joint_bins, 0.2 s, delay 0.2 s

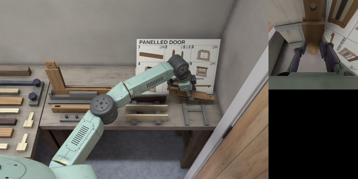R joints 32 93 80 42 87 75 -146, 637 -660 98, -2 -43 -90, 95 -28 11, 41. Torso joints 618. Base. Camera 2 -228 1078, 58 -13 -81, -18 -98 2

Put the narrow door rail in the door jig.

114 136 127 153 137 144 136 68 128 128 128 128
